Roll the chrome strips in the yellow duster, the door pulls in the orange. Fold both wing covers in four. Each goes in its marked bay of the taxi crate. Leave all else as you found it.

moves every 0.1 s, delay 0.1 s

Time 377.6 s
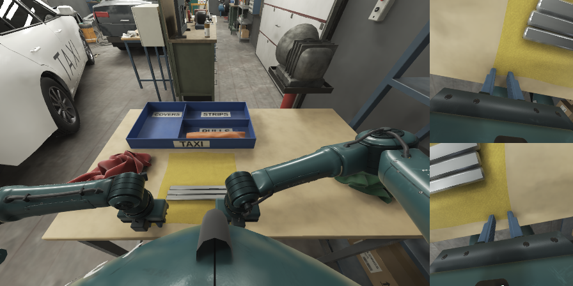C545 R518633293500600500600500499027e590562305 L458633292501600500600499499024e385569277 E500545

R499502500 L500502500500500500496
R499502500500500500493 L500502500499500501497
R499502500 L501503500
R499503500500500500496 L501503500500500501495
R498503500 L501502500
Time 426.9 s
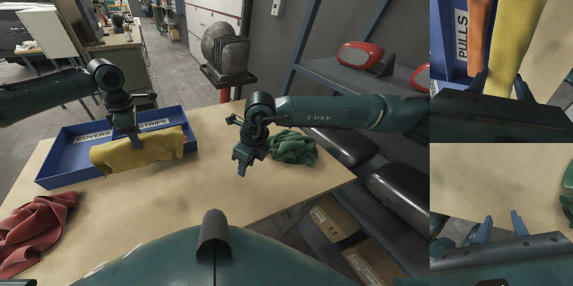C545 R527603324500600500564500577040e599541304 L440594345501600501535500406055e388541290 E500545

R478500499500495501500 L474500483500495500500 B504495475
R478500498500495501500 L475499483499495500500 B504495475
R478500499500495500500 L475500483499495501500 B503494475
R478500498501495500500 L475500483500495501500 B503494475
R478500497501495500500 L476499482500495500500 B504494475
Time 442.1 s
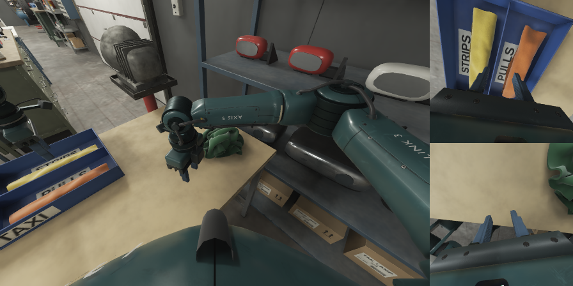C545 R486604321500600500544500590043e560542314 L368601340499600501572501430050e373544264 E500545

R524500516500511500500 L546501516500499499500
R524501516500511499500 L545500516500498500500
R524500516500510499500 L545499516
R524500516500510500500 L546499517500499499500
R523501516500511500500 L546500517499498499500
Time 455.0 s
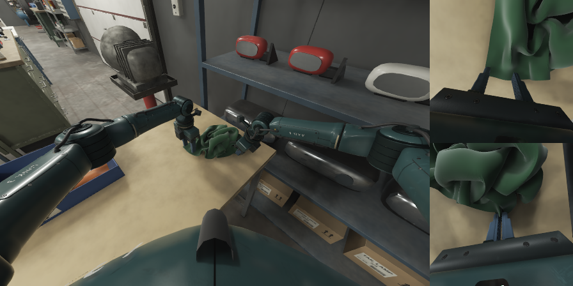C545 R530632366476594525572500570005e596559303 L477632373501600500570500428047e435563312 E500545

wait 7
L500501500
L500503500
L500504500
L500504500
L500504500
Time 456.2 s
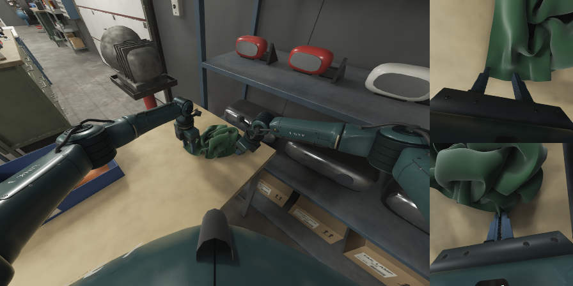C545 R530632366476594525572500570004e596559303 L477633373501600500570500428047e436564311 E500545

L500504500500500500497
L500504500
L500505500
hold
R500501501
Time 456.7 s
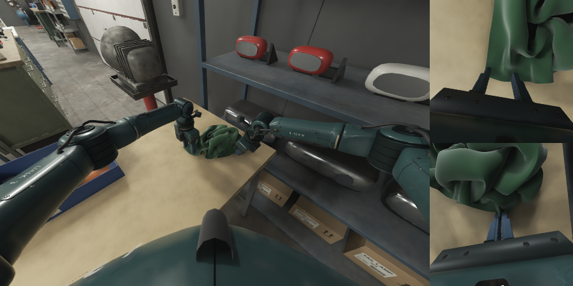C545 R530632366476594525572500570004e596559303 L477634373501600500570500428045e436564312 E500545

L500504499500500500496
hold
L501504498500500501494
hold
L501504498500500500495
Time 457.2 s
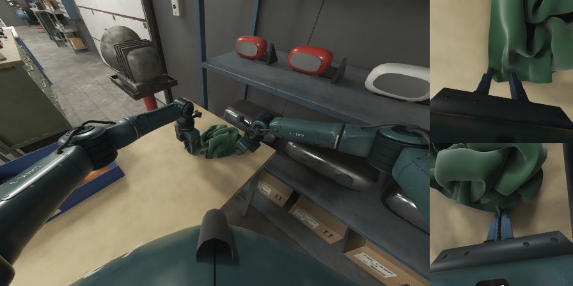C545 R530632366476594525572500570004e596559303 L477634373500600501570500428035e436564312 E500545

L502504497
L501504498499500500495
L502504497
L501504498500500501494
L501505497
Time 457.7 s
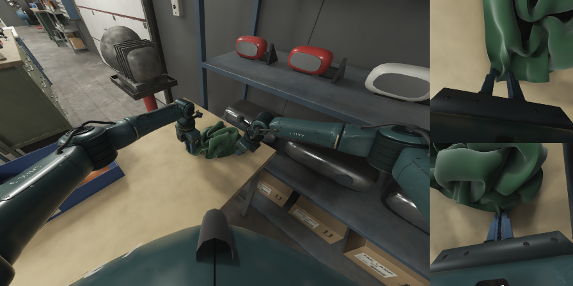C545 R530632366476594525572500570004e596559303 L478634372500600500570500428020e436564311 E500545

L501504498500499500495
L502504497
L501505497499500500493
L501504497
L501504497499500500494
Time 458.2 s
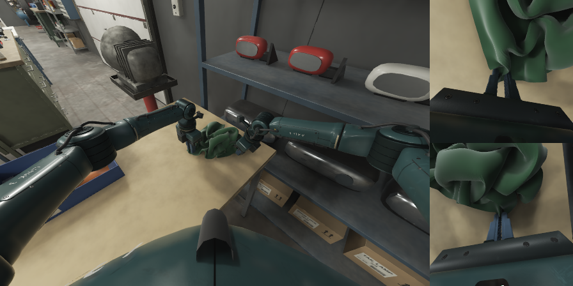C545 R530632366476594525572500570004e596559303 L479634371501600501570500429014e435564311 E500545

L502505497
L502504497
L502504497
L502505497500500500495
hold
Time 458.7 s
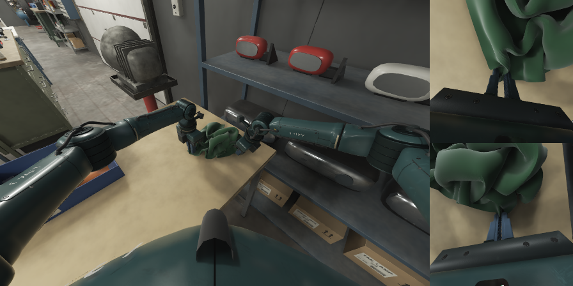C545 R530632366476594525572500570004e596559303 L480634370501600501570500429012e435565311 E500545

L501504498
hold
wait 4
R501497497 L499500497
R503493494 L497495494499499501500
R504487490e511488497 L495487492499498501500
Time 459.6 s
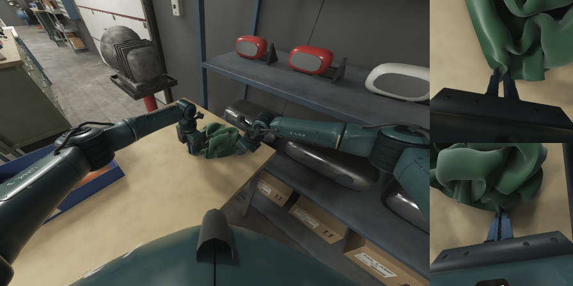C545 R531630365476594525572500570004e597558302 L479633369500600500571500429007e433564311 E500545

R505482487500500499500e513485496 L493479492499497500497
R505477486501501499500 L492473490499496500500
R505473487502503499500 L491471488500495500500
R505470490505506499500 L491470488502493500500
R505469492507509498500 L490470488504491499500
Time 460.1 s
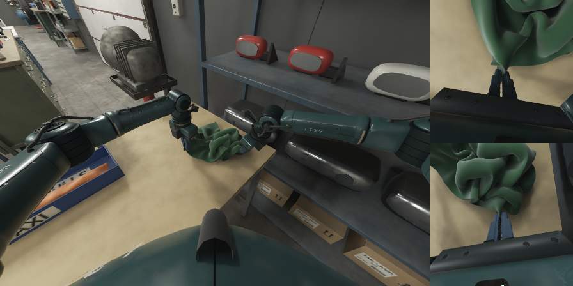C545 R534617358479593530575496566004e605550299 L475619363500600501576501435006e422559310 E500545

R505469493508511497500 L490470488505490499497
R505469494508511497500 L490470489506489499500
R505469495509510498500 L490470490506488499500e478487492
R505468495509510498500 L490470489507488498500e479486492
R505468494508511497500 L491470489507488498500
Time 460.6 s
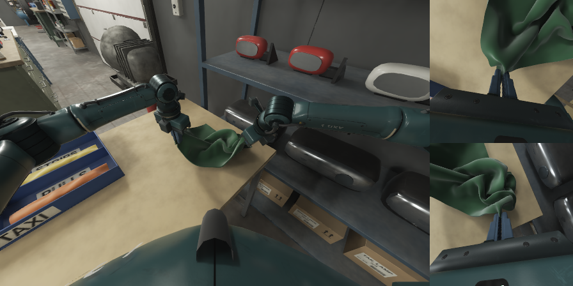C545 R536602355489588546585484551004e609545297 L470605358501599511587505451006e411555306 E500545

R505468494508511497500 L490471489506488499500
R505469493508510499500 L490470489506488499500
R506469492507508500500 L492469489507489499500
R506469492507507502500 L493469489507490498500
R505470491506506503500e508487493 L494469489507491498500
